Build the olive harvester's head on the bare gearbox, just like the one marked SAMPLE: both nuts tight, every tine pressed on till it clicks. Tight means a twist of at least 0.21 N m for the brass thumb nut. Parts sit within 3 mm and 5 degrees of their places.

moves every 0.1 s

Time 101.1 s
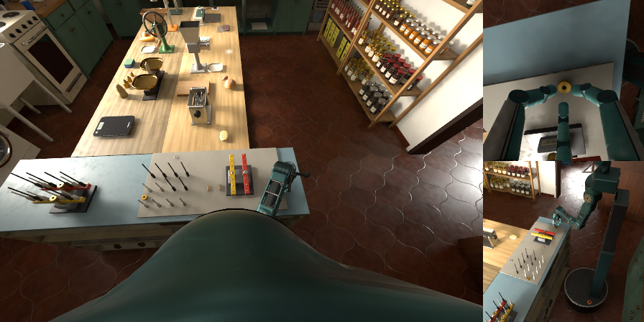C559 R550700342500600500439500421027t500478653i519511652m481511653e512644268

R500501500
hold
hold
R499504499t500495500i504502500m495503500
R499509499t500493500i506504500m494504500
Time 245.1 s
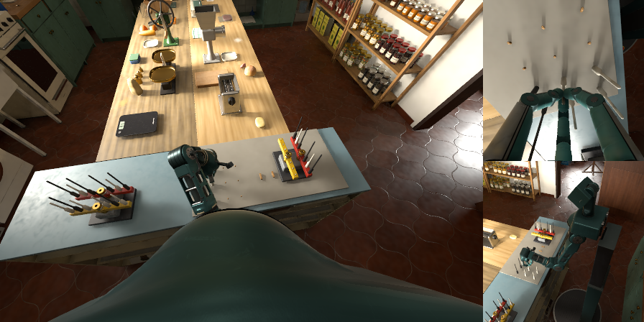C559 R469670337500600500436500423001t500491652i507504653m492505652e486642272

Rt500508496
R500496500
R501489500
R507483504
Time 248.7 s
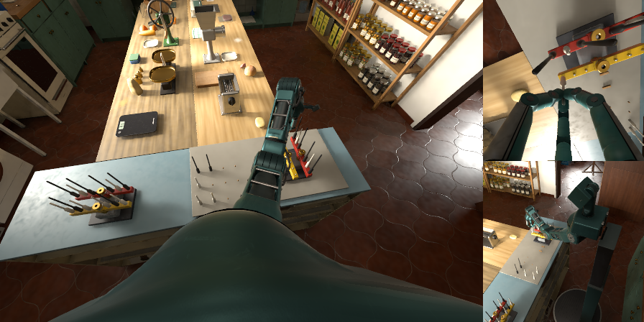C559 R550647386500600500436500423000t500492652i507504652m492505652e521610313

R500505500
R500504500
R500503500
hold
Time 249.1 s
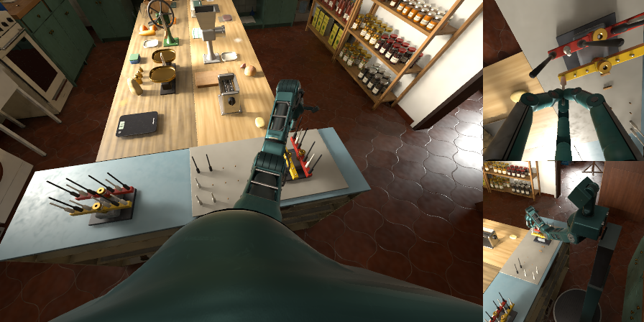C559 R551649387500600500436500423000t500492652i507504652m492505652e521611313

R500503499
hold
hold
R500500500t500504498i495497497m505496497
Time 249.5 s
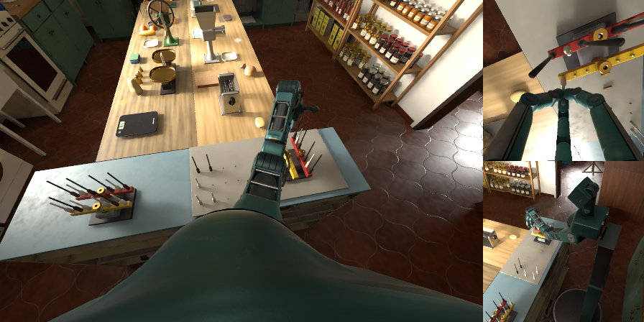C559 R551649387500600501436500423000t500492652i507504652m492505652e521611312

R500497500t500501500i500500501m501500500
R500489500t500499500i501500500m499500500
R499479500t500498500i501501500m499501500
R498467498t500498499i502501499m499501499
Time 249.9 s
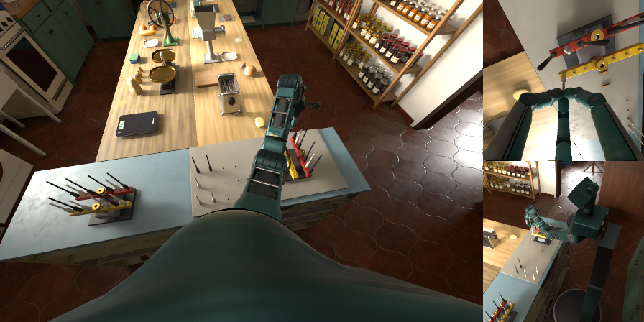C559 R550643386500600500436500423004t500490652i508505653m490506653e521609313

R495460496500499500500t500497499i502501499m498501499
R488457489499498500500t500493500i507504500m494503500
R479461482499497500500
R470472474499497500500t500495501
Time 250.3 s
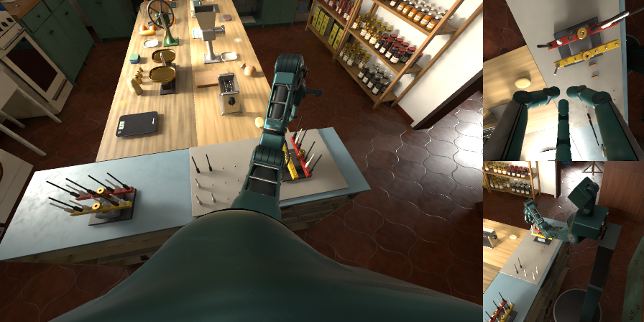C559 R544625381500600501439501421016t500484652i514508652m486508652e520607315

R463485468499497500500
R460497464500497500500
R460506464500497500500t500499500
R460511464501496499500
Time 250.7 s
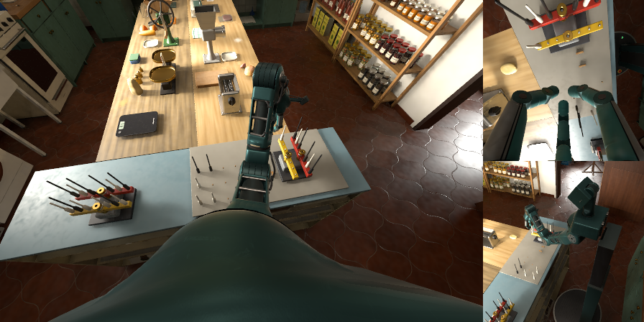C559 R527624366501600502442502418019t500482652i515509653m485509653e512617310

R460514464503496498500
R460514464504495498500
R460514463505495498500
R460514464505495498500
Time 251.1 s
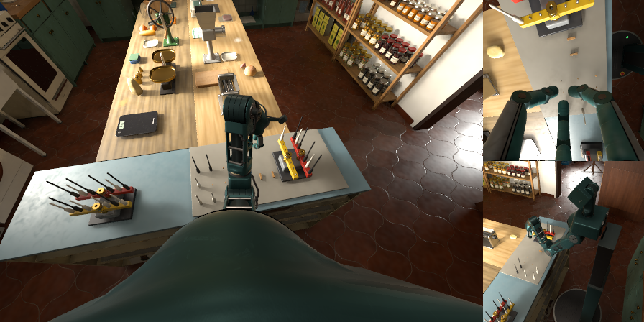C559 R510630351504599511449511415019t500482652i515509653m485509653e501630297

R460514464504495499500
R460514464503495499500
R461514464502495499500
R461516465501496500500
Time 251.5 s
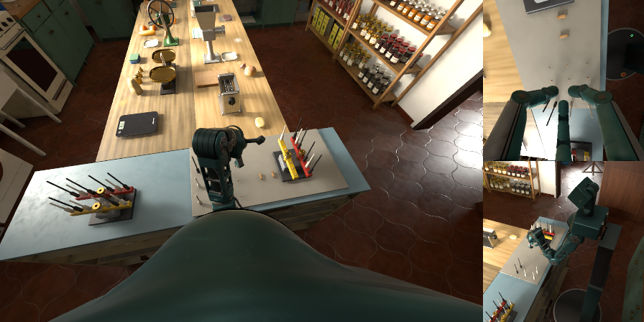C559 R493636335505599516455517412019t500482652i515509653m485509653e492639282

R462519466500496501500
R464523469499496502500
R467529471496496503500
R473536476492498503500
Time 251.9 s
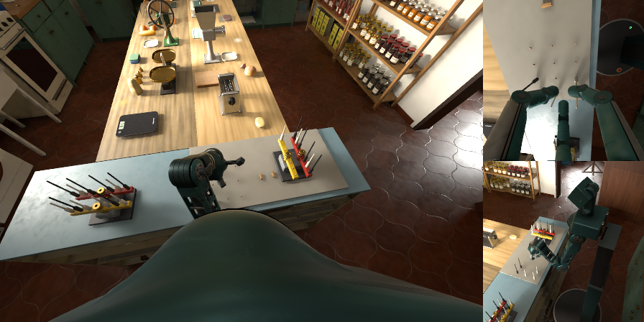C559 R478647322502599513460513409019t500482652i515509653m485509653e490644266

R479542482489500502500
R486544489490501501500
R493541495492501501500
R498533498
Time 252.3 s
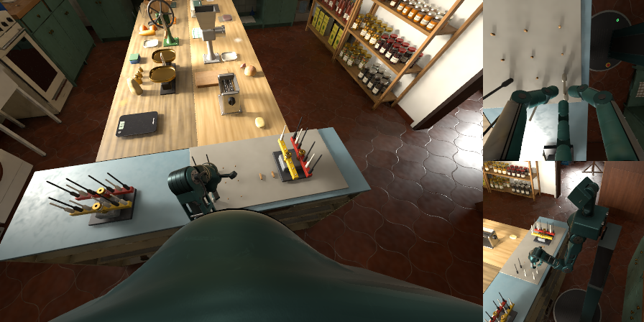C559 R473665317501600500458500409019t500482652i515509653m485509653e493646257

R500523499
R500513499
R500506500
hold
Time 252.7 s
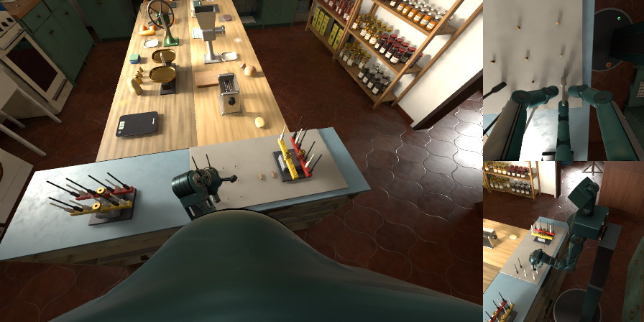C559 R473670317500600500458500409019t500482652i515509653m485509653e495647254

hold
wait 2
Rt500502500i497498500m503499500
Rt500505500i495497500m504497500
hold
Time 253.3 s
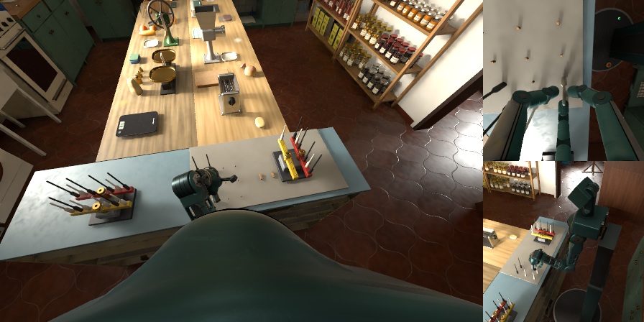C559 R473670317500600500458500409015t500484652i513508653m486508653e495647254

Rt500505500i495497500m505497500
Rt500505500i495497500m505497500
Ri495497500m505497500
Rt500505500i495497499m505497499
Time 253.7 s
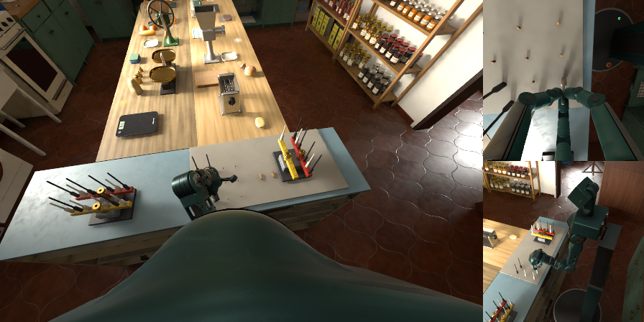C559 R473670317500600500458500409003t500489652i508505653m491505653e495647254

Rt500501500i498499499m502499499
Rt500503498i494497496m506497496
Rt500506496i490494494m510494494
Rt500509495i488493492m512493492
Rm511493493
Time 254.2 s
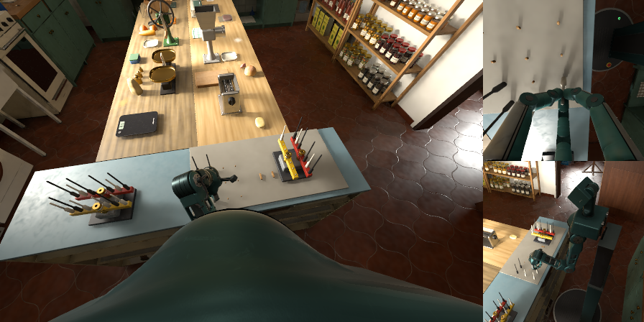C559 R473670317500600500458500409000t500491652i506504652m493504652e495647254

Rt500508496
Ri489494494
hold
R500499500
R501492500
R504484502
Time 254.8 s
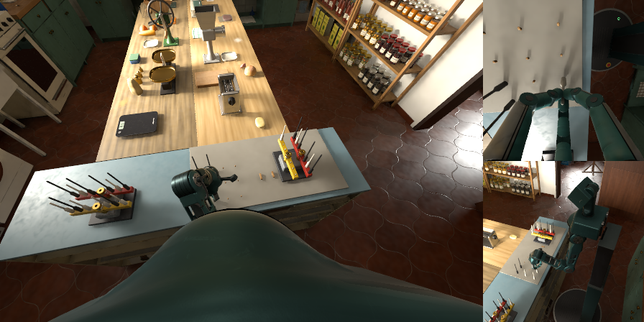C559 R473668317500600500458500409000t500491652i507504653m493504652e495647254

R514481510500501500500
R525483518500502500500
R535485524499503500500
R540485527500503500500
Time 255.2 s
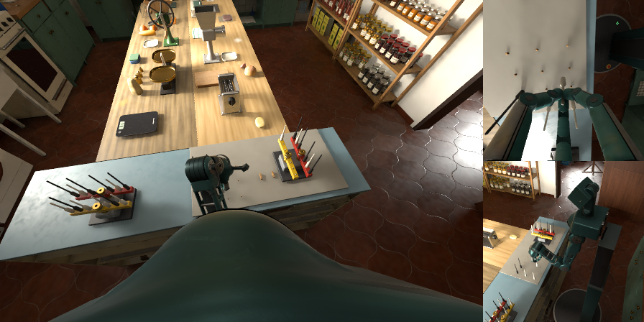C559 R485660326500600499455499411000t500491652i506504653m493504652e494646261

R542486528500504499500
R542488528500504499500
R542488528500504499500
R542488528501505500500
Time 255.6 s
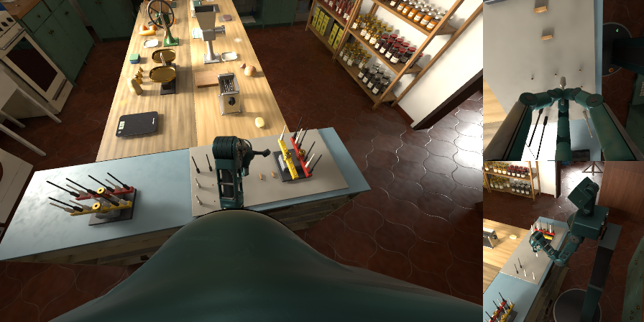C559 R503655338500600499450499413000t500491652i506504653m493504652e498643273

R542488529501505500500
R542489529500505499500
R542488529500505499500
R542488529501505500500
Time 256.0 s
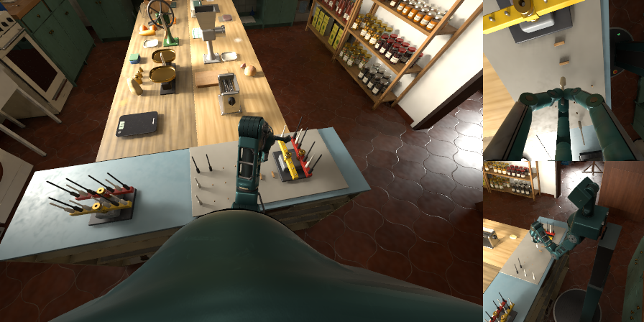C559 R521650350500600499444499417000t500491652i506504653m493504652e505637286

R542488528501504500500
R543488528501504499500m510493494
R542488528501504499500
R541488528501504499500i490493494m510493494
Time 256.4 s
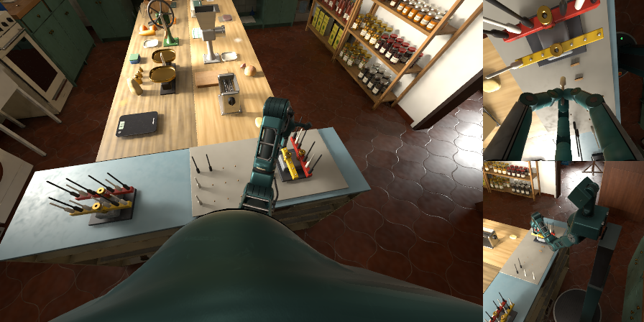C559 R540645363500600499439499421000t500491652i506504652m492504652e514629297

R538489526501503500500i490493494m510493494
R532492522501502500500i490493494m510493494
R523496515501502499500i490493494m510492494
R513500509i490494493m510492493
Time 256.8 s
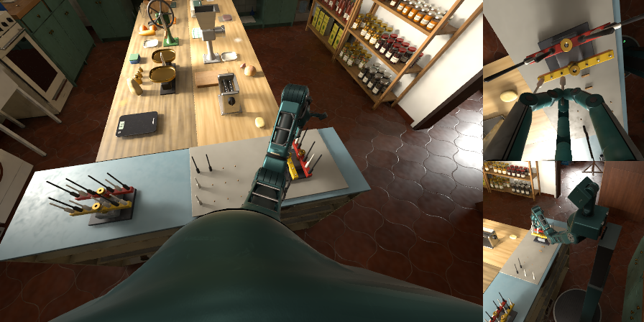C559 R552642371500600500436500423000t500491652i506504653m492504653e522620304

R505503505m510492493
R501503502m510492493
Ri491494494m510492494
Ri491494494m510492494
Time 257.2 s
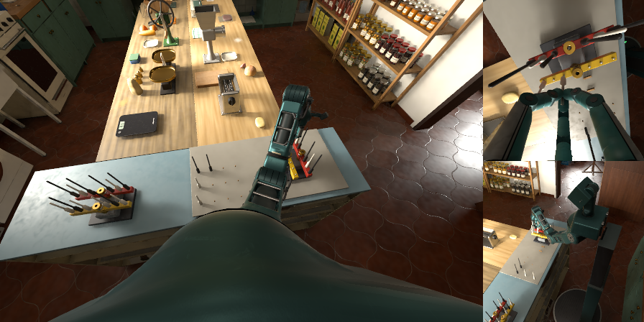C559 R553643372500600500436500423000t500491652i506504652m492504652e523619305

Ri491494494m510492493
Ri491494494m510492493
R499501500i491494494m510492493
R499504499i491493494m509492493
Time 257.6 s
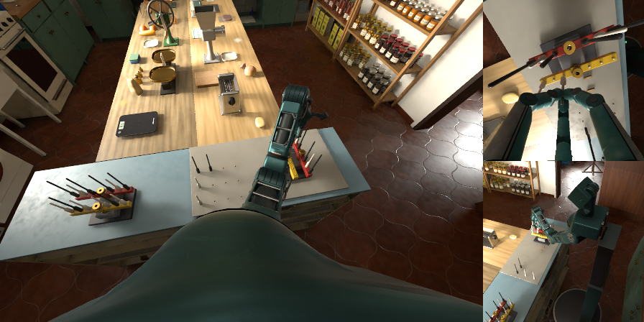C559 R553644372500600500436500423000t500491652i506504652m492504652e522619305

R499508498i491493494m509492493
R500507498t500509495i491493494m509492494
R500505499i491493494m509492494
R500505500i491493494m509492494
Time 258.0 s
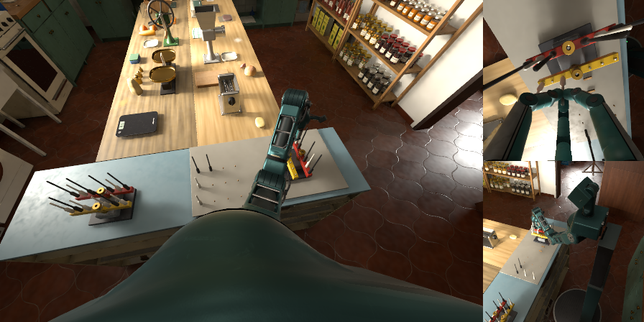C559 R553646371500600500436500423000t500491652i506504652m492505652e522621303

R500506500i491493494m510491494
R500506500i491493494m510491494
R500505500i491493494m510491494
R499504500i491493494m510491493
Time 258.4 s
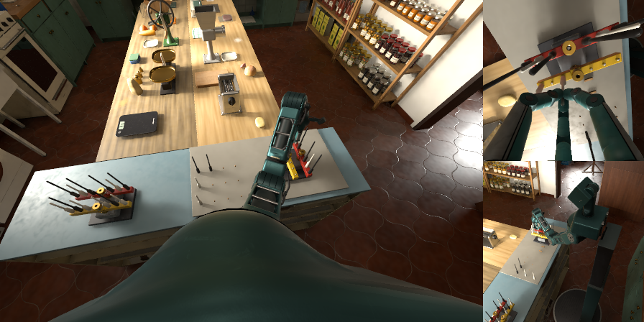C559 R553649371500600500436501423000t500491652i506504652m492504653e522622303

R499504500i491494494m510491493
Ri491494494m510491493
Ri491494495m509491494
Ri491494495m509491494
Ri491494495m509491494
R500502500t500506497i493495496m507493495
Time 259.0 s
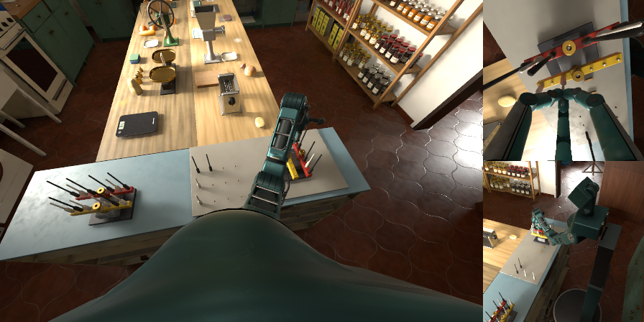C559 R553649371500600501436501423000t500491652i507504652m492504652e522622303

R500500500t500502499i498498499m502498499
R499497500t500499500i501500500m499500500
R499490500t500499500i501501500m499501500
R499480500t500499500i502501500m498501500
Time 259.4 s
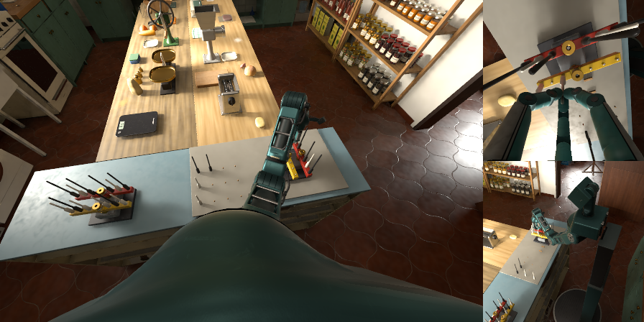C559 R553647371500600500436500423003t500489652i508505653m491505653e522621303

R498467500t500498499i502501499
R495458501t500494499i506504499m494503500
R486454503t500493500i507504500m494504500
R476456505t500495501
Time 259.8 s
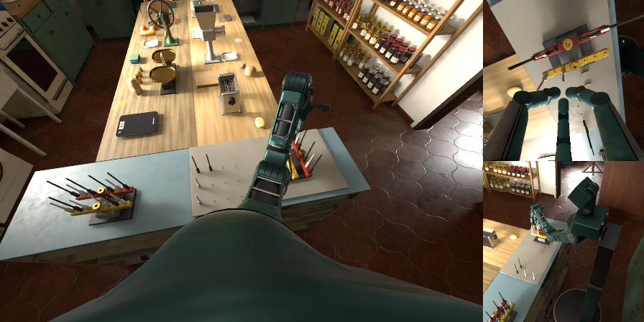C559 R550631372500600501436501423013t500484651i512507652m487507652e522615309

R464467508
R454479510
R448492510
R446501509
